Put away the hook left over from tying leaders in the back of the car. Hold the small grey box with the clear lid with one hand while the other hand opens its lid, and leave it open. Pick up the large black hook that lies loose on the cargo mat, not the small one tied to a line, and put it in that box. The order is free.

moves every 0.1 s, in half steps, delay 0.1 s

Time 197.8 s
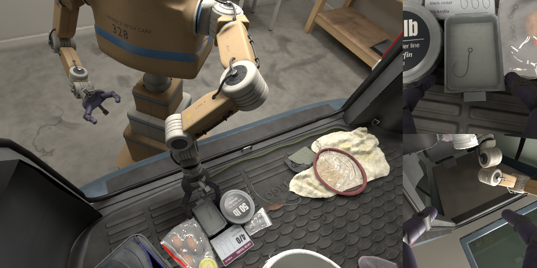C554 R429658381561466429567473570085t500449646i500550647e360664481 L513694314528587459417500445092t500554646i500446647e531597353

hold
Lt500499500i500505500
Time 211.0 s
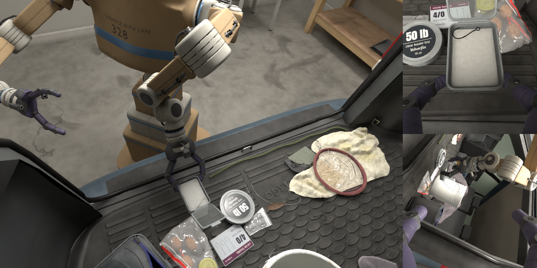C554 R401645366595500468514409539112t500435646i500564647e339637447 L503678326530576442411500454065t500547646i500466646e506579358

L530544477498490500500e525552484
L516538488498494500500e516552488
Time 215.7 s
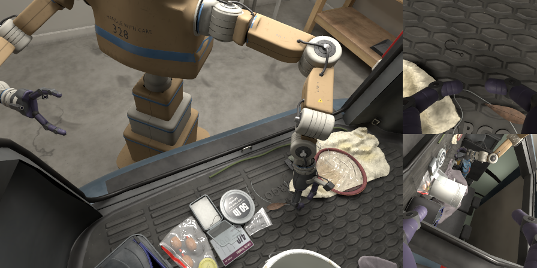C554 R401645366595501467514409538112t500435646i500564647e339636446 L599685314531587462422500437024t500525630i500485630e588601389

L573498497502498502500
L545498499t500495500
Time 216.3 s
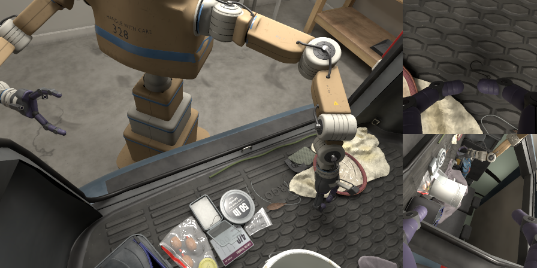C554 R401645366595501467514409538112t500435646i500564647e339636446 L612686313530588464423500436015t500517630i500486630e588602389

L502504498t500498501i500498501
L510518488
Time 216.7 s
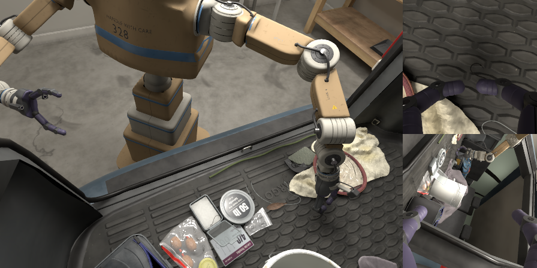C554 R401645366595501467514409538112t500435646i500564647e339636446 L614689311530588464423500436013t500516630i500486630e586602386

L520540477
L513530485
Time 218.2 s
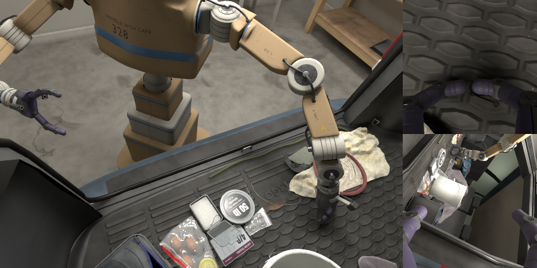C554 R401645366595500467514409538112t500435646i500564647e339636446 L617699307530588464423500436005t500511629i500489630e578608377

Lt500497500i500505500
Lt500497500i500505500
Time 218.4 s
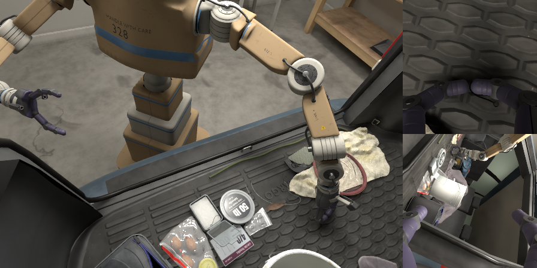C554 R401645366595500467514409538112t500435646i500564647e339636446 L617699307530588464423500436001t500509630i500491630e578608377

hold
Lt500497501
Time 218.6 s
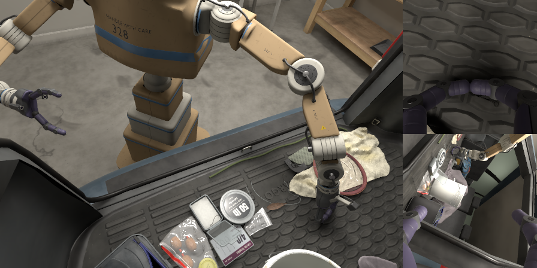C554 R401645366595500467514409538112t500435646i500564647e339636446 L617699307530588464423500436000t500508629i500493630e578608377

Lt500501500i500502499
Lt500498499i500506497
Lt500495497i500511494
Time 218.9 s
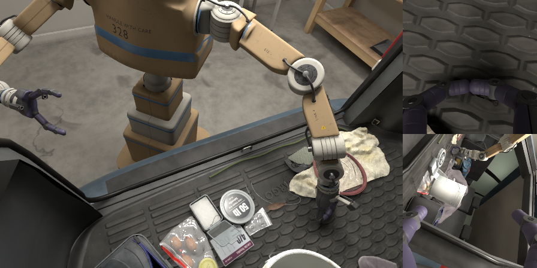C554 R401645366595500467514409538112t500435646i500564647e339636446 L617699307530588464423500436000t500507629i500493630e578608377

Lt500494497i500512494
L498496502
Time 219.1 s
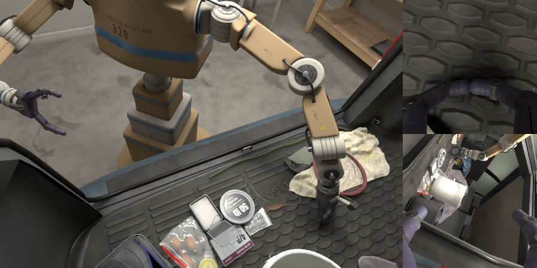C554 R401645366595500467514409538112t500435646i500564647e339636446 L617700307530588464423500436000t500507629i500494630e578608377

L498488502
L495480503t500493496
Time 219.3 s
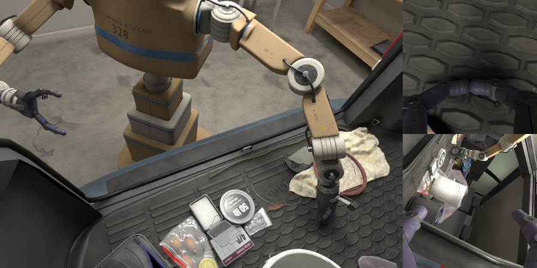C554 R401645366595500467514409538112t500435646i500564647e339636446 L618699307530588464423500436000t500507629i500494630e578608377

L489474506t500494497i500510494
L478466511t500496498i500506496
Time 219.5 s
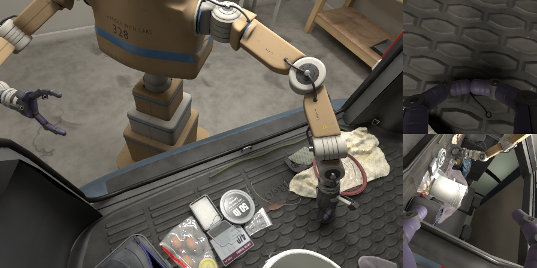C554 R402645365595501467514409538112t500435646i500564647e339636446 L617698307530588464423500436000t500507629i500495630e579607377

L461456517t500497499i500505497
L453454520
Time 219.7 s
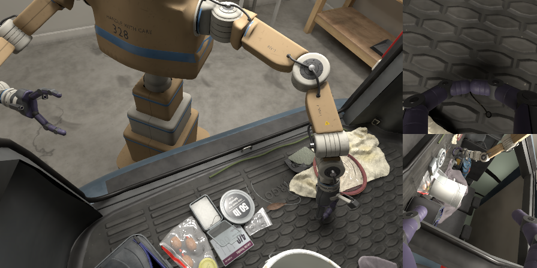C554 R401645366595501467514409538112t500435646i500564647e339636446 L615695307530588464423500436000t500507630i500495630e581605379

L457460517t500496498i500506496
L470472513t500495497i500508495
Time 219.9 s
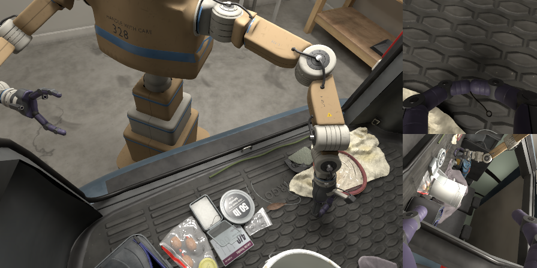C554 R401645366595500468514409538112t500435646i500564647e339636446 L611691309530588464423500436000t500507630i500495630e584602384

L485486507i500509495
Li500508495
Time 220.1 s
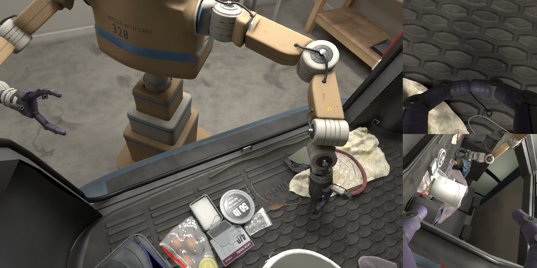C554 R401645366595500467514409538112t500435646i500564647e339636446 L607688311530588464423500436000t500507630i500495630e586602386

Lt500497498i500505497
hold
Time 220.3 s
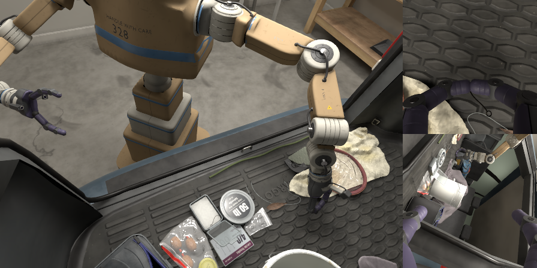C554 R401645366595501467514409538112t500435646i500564647e339636446 L607688311530588464423500436000t500507630i500495630e586602386

hold
hold
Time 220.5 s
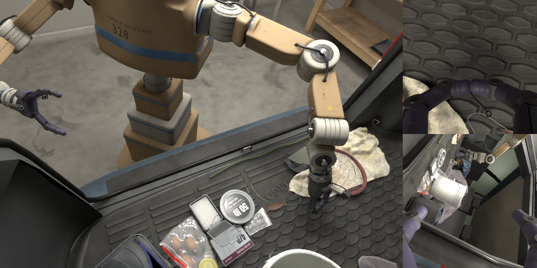C554 R401645366595501467514409538112t500435646i500564647e339636446 L607688311530588464423500436000t500507630i500495631e586602386

L495496503
hold
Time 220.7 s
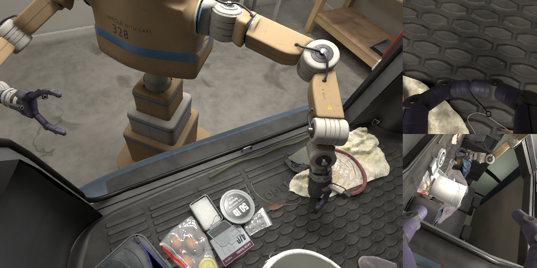C554 R401645366595501467514409538112t500435646i500564647e339636446 L607688311530588464423500436000t500507630i500495631e586602386

hold
hold
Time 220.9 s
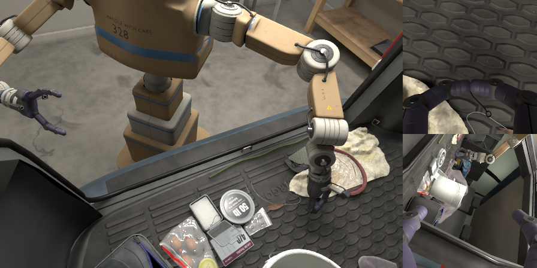C554 R401645366595501467514409538112t500435646i500564647e339636446 L606688311530588464423500436000t500507630i500495631e586602386

L476486503
L451476502500502500500
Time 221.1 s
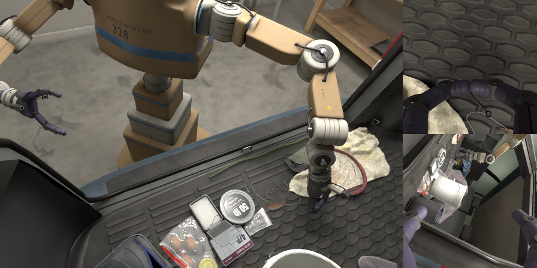C554 R401645366595501467514409538112t500435646i500564647e339636446 L606688311530588464423500436000t500507630i500495631e586602386

L427468501
L413468502500504500500
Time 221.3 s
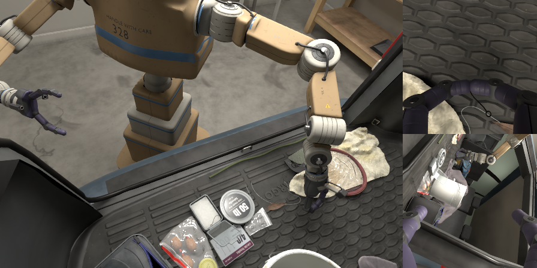C554 R401645366595501467514409538112t500435646i500564647e339636446 L602686311530588464423500437000t500507630i500495631e586601386

L401472507t500496498i500506497
L398478511500504500500t500495497i500507495
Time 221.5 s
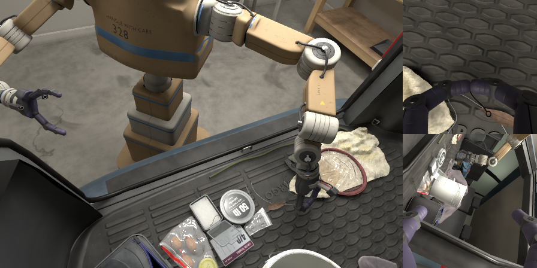C554 R401645366595500467514409538112t500435646i500564647e339636446 L593683311529588463422500438000t500507630i500495631e586600385

L397486518i500508495
L392492521500504500500t500494496i500510494
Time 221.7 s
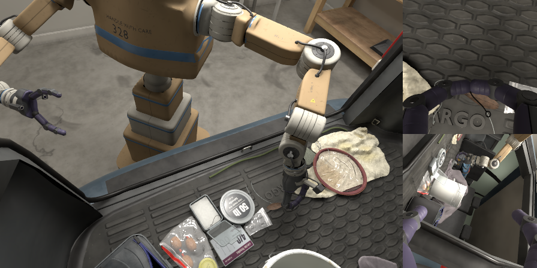C554 R401645366595500467514409538112t500435646i500564647e339636446 L583681312529588463421500439000t500507630i500495631e584599383

L395494524502504500500t500493496i500511493
L397494524502504502500t500492495i500512492
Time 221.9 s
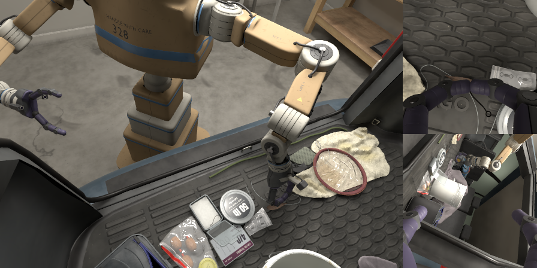C554 R401645366595500468514409538112t500435646i500564647e339636446 L571680314529588462420500440000t500507630i500495631e582599380

L393494525502504502500e445486444
Re499498496 L394496522e434476440
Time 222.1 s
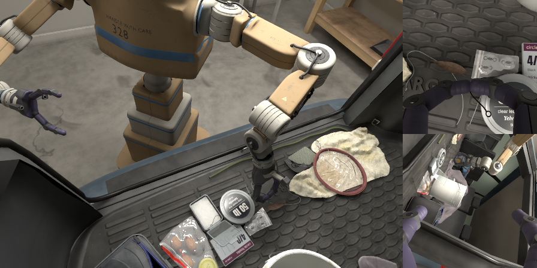C554 R401645366595501467514409538112t500435646i500564647e339636446 L560680316528588462419500441000t500507630i500495631e578598375

L395496514500504500500e420466439
L401500505t500495497i500509495e410466441
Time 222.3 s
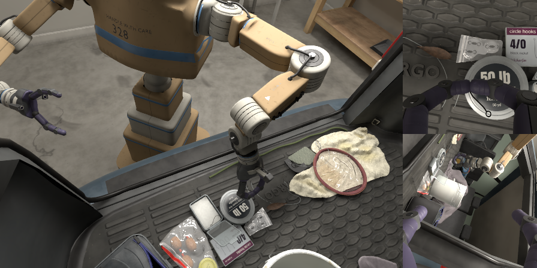C554 R401645366595500467514409538112t500435646i500564647e339636446 L549680319527588462418500442000t500507630i500495631e571596369

L412506490500502500500t500497498i500506497e407474448
L424510477500502500500
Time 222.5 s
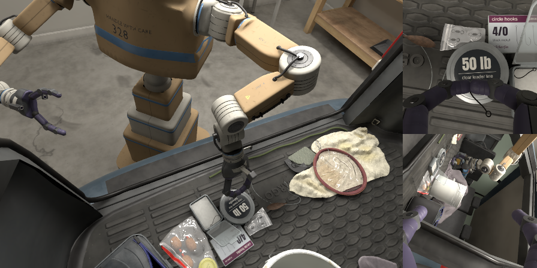C554 R401645366595500467514409538112t500435646i500564647e339636446 L539680319527588461418500443000t500507630i500495631e562592363

L431514466
L439518462500502502500
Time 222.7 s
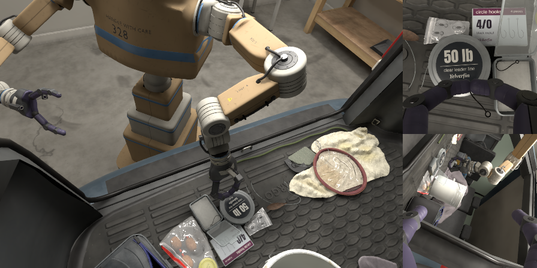C554 R401645366595500467514409538112t500435646i500564647e339636446 L530681317527588461417501444000t500507630i500495631e553591359

L449522464
L461526471t500496498i500507496
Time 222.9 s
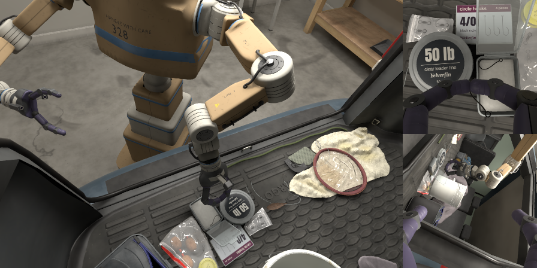C554 R401645366595500467514409538112t500435646i500564647e339636447 L524683313527588461417501444000t500507630i500495631e546592356

L476530485500502500500i500506496
L491530494t500495497i500507495
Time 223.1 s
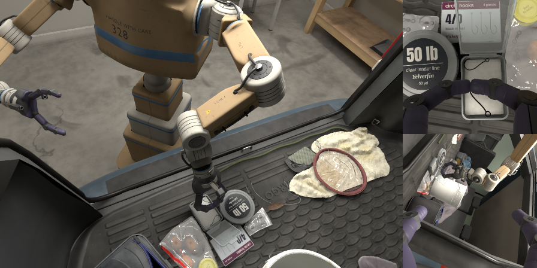C554 R401645366595500467514409538112t500435646i500564647e339636447 L519686309527588461417501444000t500507630i500495631e541595355

L498530500t500497498i500506497
L500528502
